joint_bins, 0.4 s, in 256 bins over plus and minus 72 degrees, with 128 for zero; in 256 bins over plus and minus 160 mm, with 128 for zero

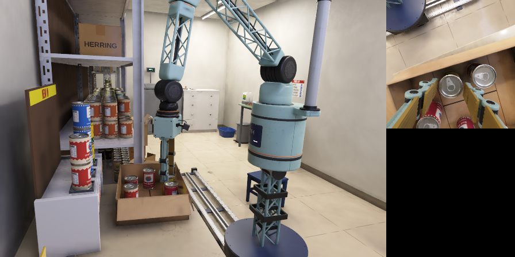R joints -20 53 117 0 10 -132, 662 224 835, 0 0 -100, 49 87 0, 61. Torso joints 250. Base. Camera 869 1215 1244, -29 -93 -21, -96 29 4

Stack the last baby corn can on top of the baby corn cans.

128 129 127 128 128 128 61 128 128 128 128
